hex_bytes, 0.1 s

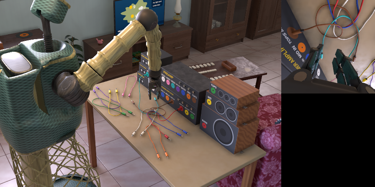R 104 1257 2056, 1 96 27, -100 2 -5, 40. Base. Camera 1350, 1 52 86, 100 -1 0

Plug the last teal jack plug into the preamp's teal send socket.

7957BB8988038DE76DCA5800800800
